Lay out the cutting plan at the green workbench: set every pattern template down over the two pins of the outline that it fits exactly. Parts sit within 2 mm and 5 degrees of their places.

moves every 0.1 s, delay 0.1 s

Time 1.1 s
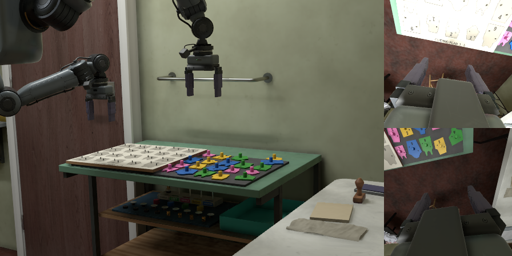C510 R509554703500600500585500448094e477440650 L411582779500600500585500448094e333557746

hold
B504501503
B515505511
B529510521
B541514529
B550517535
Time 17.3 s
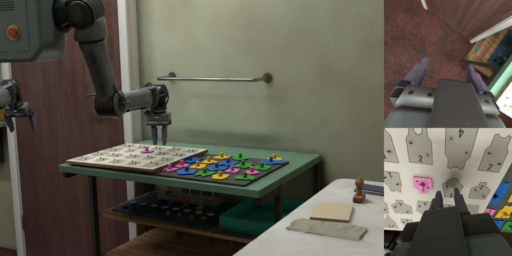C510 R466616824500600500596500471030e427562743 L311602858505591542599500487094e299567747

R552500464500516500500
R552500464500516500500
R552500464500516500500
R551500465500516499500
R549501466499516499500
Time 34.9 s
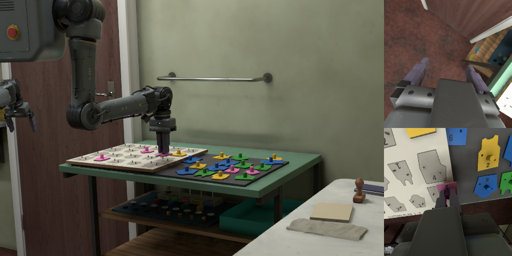C510 R469614779500600500585499448012e410567709 L311602858505591542599500487094e299567747

R471502554
R475506547
R480510537
R488512522
R494511510
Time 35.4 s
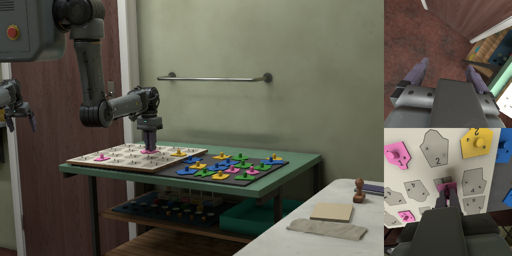C510 R455617803500600500585500448012e418567720 L311602858505591542599500487094e299567747

R498507503
hold
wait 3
R500501500500499500500
R501502500
R501504500
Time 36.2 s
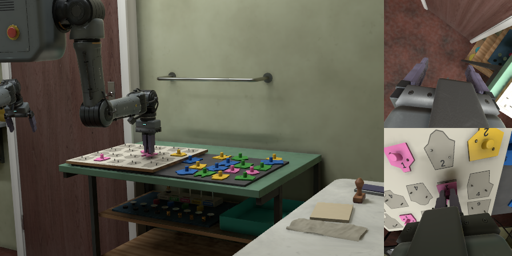C510 R454620805500600500586500448012e418567722 L311602858505591542599500487094e299567747

R500505500
R500506500
R500505500
R500503500
hold
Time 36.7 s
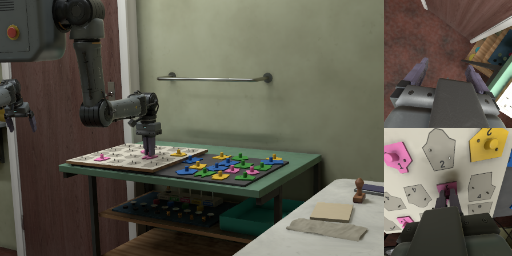C510 R454623805500600500586500449012e418567722 L311602858505591542599500487094e299567747

hold
hold
Le495500499
Le492500500
Le491500501
Le492500503
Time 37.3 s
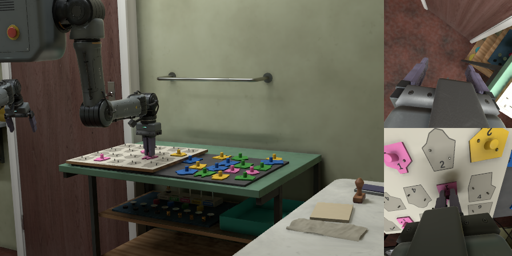C510 R454623805500600500586500449012e418567722 L311602858505591542599500487094e297567747

Le493500504
Le493500505
Le493500506
Le492500507
R500500500500500500518 L505500499500501500460e494500508
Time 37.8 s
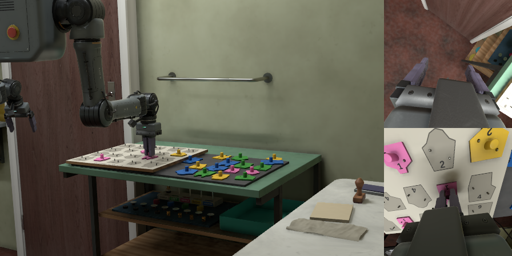C510 R454623805500600500586500449012e418567722 L311602858505591542599500487094e291567749

L513500498499502500460e501500506
R501498500 L527501495497505500460e507501508
R502494500 L545501491495508501500
R506490499500494500500 L556502490493510502500
R514487499500485500500 L562503489493511502460
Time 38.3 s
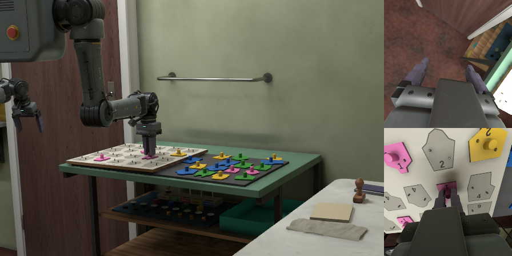C510 R454622805500600500586500449024e418567722 L323602856507592538598500480085e291567754

R522487498500477500500 L565503488493511501460
R527491497500471500500 L564503488493511502460
R529495496500468500500 L565503488493512503460
R530498496500468500500 L564503488493512503460
R530499496500468500500 L563503488493512503471
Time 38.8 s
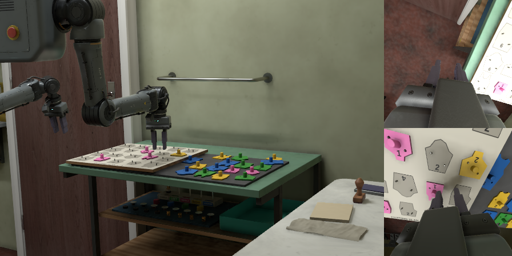C510 R466616803500600500600500491030e419567726 L358604851509597523591501459029e303567767

R530500496499468500500 L563503488494512503500
R531500496500468500500 L564503488494511503500
R531500496500469500500 L563503488494511504500
R529502496500469500500 L561507489494511504500e544475529
R529503497500469500500 L557514490495511504500e542469532
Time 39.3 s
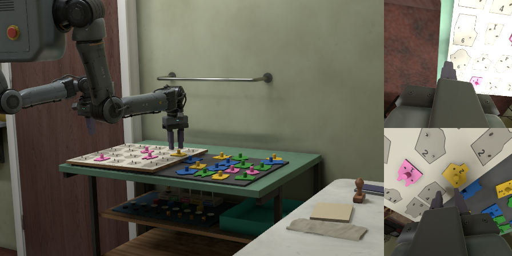C510 R483616802500600500587500549030e426565734 L393606845506599509580500440000e324560781

R526506497500471500500 L546523491495511504500e536466533
R521509497500476499500 L528533493496509503500e526470527
R513511498500483500500 L513534496497505502500e517479517
R505509498500491500500 L503527499e509489509
R502506499 L500516500
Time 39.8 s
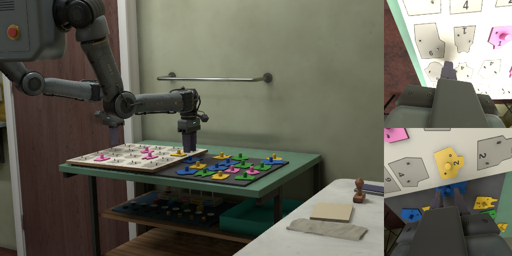C510 R495620800500600500554501584030e436562737 L414619841500600501569501428000e341544797

R500503500
hold
hold
hold
hold
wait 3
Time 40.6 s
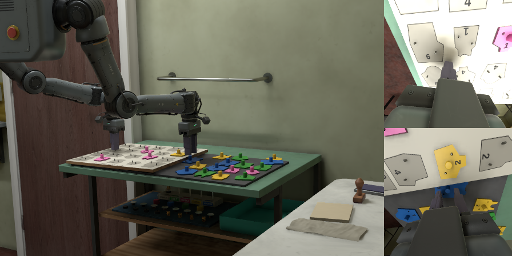C510 R496622800500600500552500586030e437562736 L414623841500600500569500428000e342543798

R500508500 L501506499
R500515499500500500470 L500511499
R500513499 L500510500
R500507500 L500507501
hold
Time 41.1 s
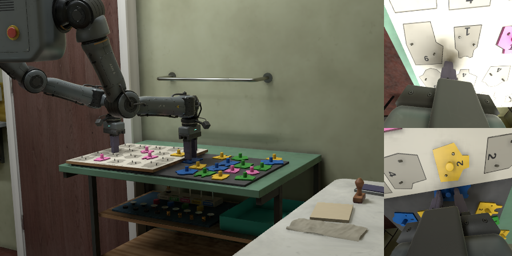C510 R496627800500600499552500586030e439562735 L414626841500600500569500428000e343542798

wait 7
R502498500
hold
hold
R504498499
R505498498
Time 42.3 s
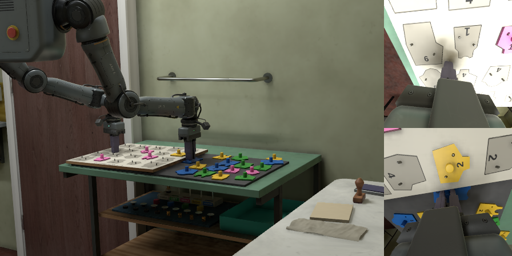C510 R496627800500600500552500586012e439562735 L414626841500600500569500427000e343542798

R509498496
R513498493
R516498491
R515498491
R514498492
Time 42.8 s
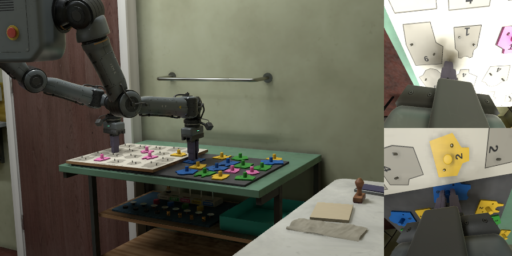C510 R499627798499600500552500586012e440561735 L414626841500600500569500427000e343541798

R513498493
R510498494
R508498495
hold
hold
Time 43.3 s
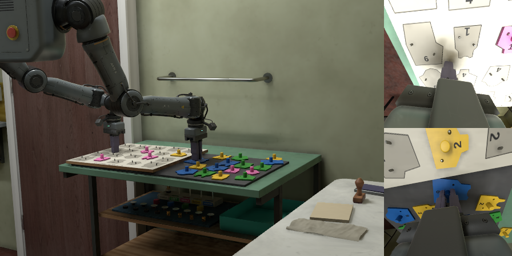C510 R502627797499600500552500585012e442561734 L414626841500600500569499427000e343541798

R508498497
R510498498
R511498500
R505499503
R502497503 L501504500
R500492501500501500500 L501503500
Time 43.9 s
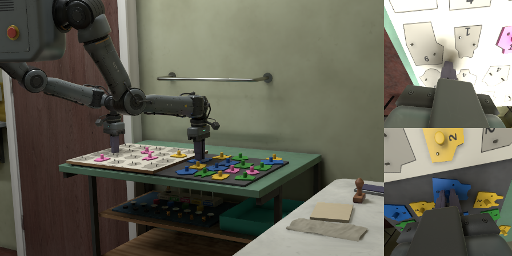C510 R505627797500600500552500585012e445559735 L414626841500600500569500428000e343541798

R497485499500507500500 L500496500
R493481496500514500500 L498487501
R487482493500526500500 L492472504501498498500
R481485491500537500500 L481463509503495497500
R478490490500542500500 L464470515504491497500
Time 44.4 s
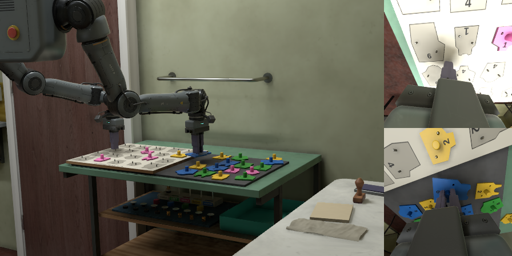C510 R502619795500600500570500572012e438562736 L413620842501600501570499428000e339545796

R477494489500542500500 L452481520504490496540
R476497488500542501500 L447490521505490496540
R476500489500542501500 L445493520505489496540
R476501489499542500500 L444494518505489496540
R476500488499542500500 L444494516506489497540
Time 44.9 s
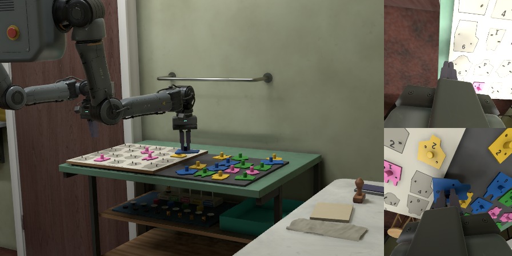C510 R490615789500600500600500499012e424566728 L388609851508599510582499442007e322559786

R476500488500542500500 L444494514506489497540
R476500489500543500500 L444493512506490497540
R476500489500543500500 L443493510506490497540
R477501488500542500500 L443494508506490498529
R477501488500542500500 L442494506506489498500
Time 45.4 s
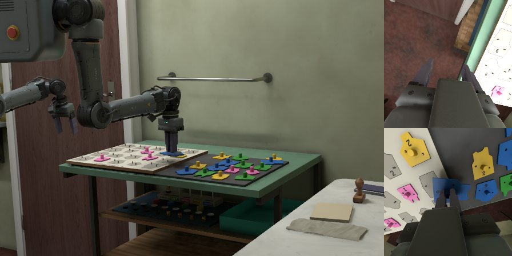C510 R476615783500600500568500427012e416568716 L357605858511597523591499459079e305566773

R477501488500542500500 L443493505506489498500
R477503489500542500500 L443494502506490498500e475502479
R477505489500541500500 L444495500506490499500e473500479
R481508491500536500500 L449497499506491499500e473499480
R487510493500528500500 L459499498505492499500e476499482
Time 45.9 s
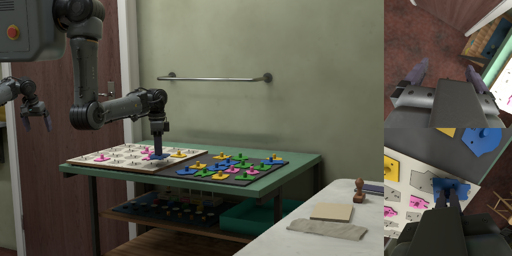C510 R464617776500600500495500400012e413566703 L325602859508593536598500478094e293567760

R493509497500516500500 L472500499503495499500e482498487
R497506499 L484500500502497500500e489498493
R500503500 L493500500e493499497
hold
R501500500 L500500500
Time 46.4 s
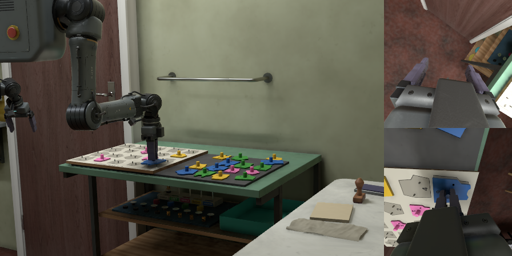C510 R460621774500600500469500405012e411566700 L311602858506591542599500487094e285566754

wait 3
R500500500
hold
hold
R500502500
R500503500
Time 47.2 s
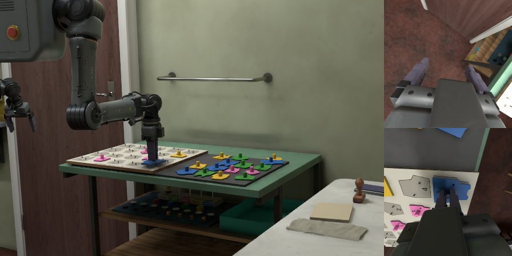C510 R460621774500600500469500405012e411566700 L311602858506591542599500487094e284566754

R500504501
R500505501
R500505500
R500505500
R500503500
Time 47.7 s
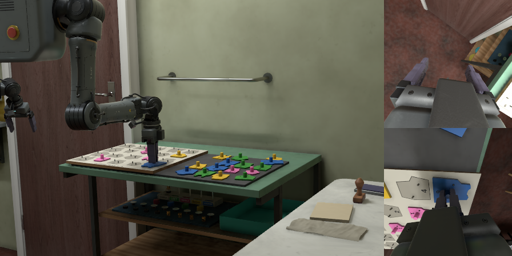C510 R460623774500600500469500405012e410566701 L311602858506591542599500487094e284566754

hold
hold
R500500500500500500518
hold
hold
hold
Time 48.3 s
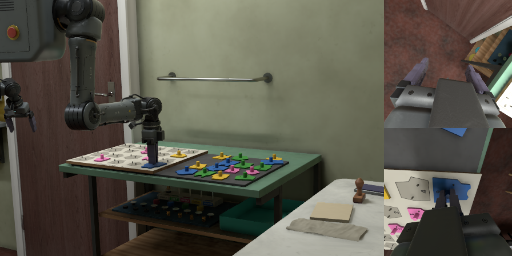C510 R460624774500600500469500405013e410566701 L311602858506591542599500487094e284566754

hold
hold
R501497500
R503491500
R514486499500496500500
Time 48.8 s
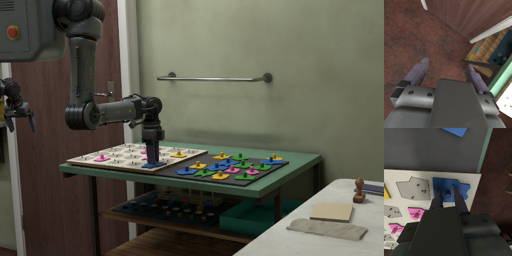C510 R460623774500600500469500405030e410566701 L311602858506591542599500487094e284566754

R530485498500490500500
R544488498500487500500
R550494498500485500500
R552499498500484500500
R552501497500484500500
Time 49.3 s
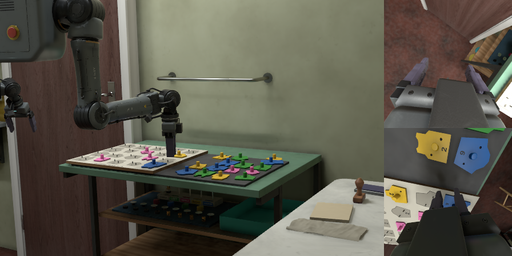C510 R480617773500600500490500400030e415567709 L311602858506591542599500487094e284566754

R549502497500485500500
R541505497500487500500
R529508498500491499500
R516510499500495499500
R506508499
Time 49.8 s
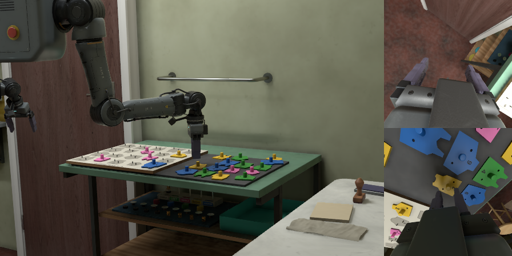C510 R502620773500600500513500401030e426566722 L311602858506591542599500487094e284566754

hold
hold
hold
R500508500
R500516500500500500470
R500514500
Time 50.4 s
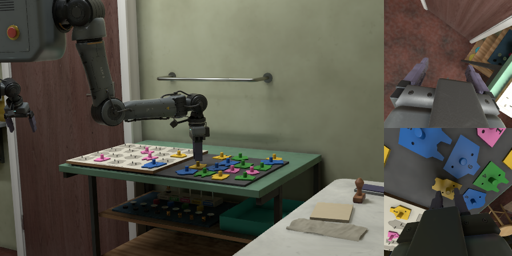C510 R503623772500600500514500401030e427566723 L311602858506591542599500487094e284566754

R500507500
hold
R500501500
hold
hold
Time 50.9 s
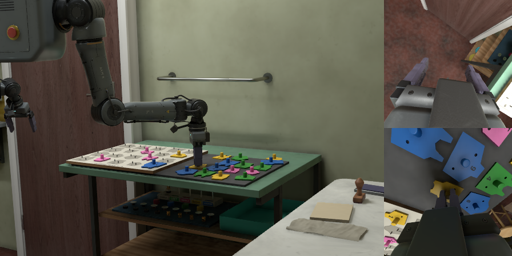C510 R503627773500600500514500401012e427566724 L311602858506591542599500487094e284566754

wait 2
R500492501
R499483505
R499475519
R497473535
R496480550500501500500
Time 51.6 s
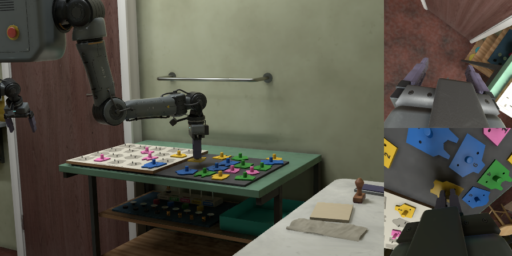C510 R502619778500600500514500401012e428566724 L311602858506591542599500487094e284566754

R495492558
R494498560500501500500
R494499561500502500500
R494500561
R495501559501501500500
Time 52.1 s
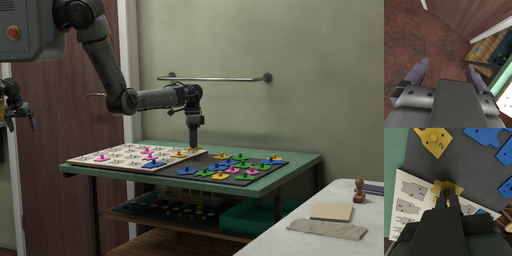C510 R499616810500600499511499401012e438560741 L311602858505591542599500487094e284566754

R495504551501501500500
R496508541
R497511525501501500500
R498511512
R499508503
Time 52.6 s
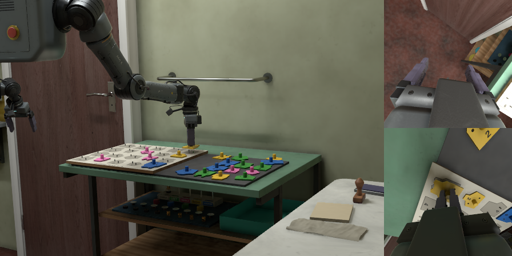C510 R496619831500600500510500400012e443549760 L311602858506590542599500487094e284566754

hold
hold
R500501500
R500503499
R501504500
R501506500
